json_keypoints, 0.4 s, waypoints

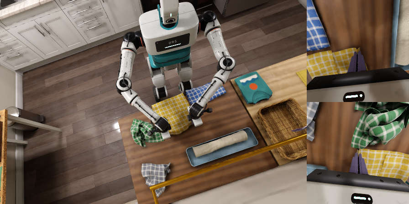R 605 -172 835, 5 0 -100, -99 -11 -5, 3. L 569 33 833, 5 1 -100, 99 11 5, 2. Base. Camera 798 -134 1976, -36 -6 -93, 20 97 -14
{"right": {"points": [598.5, -172.3, 955.0, 616.0, -171.0, 835.8, 593.7, -173.5, 834.6]}, "left": {"points": [563.1, 31.6, 953.0, 580.7, 33.9, 833.8, 558.3, 31.4, 832.6]}, "base": [0.0, 0.0, 0.000]}

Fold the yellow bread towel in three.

{"right": {"points": [560.4, -177.6, 991.3, 590.0, -174.1, 874.4, 567.2, -176.7, 870.9]}, "left": {"points": [527.4, 28.1, 985.7, 557.5, 31.5, 869.0, 534.7, 28.9, 865.4]}, "base": [-0.3, 0.0, 0.000]}
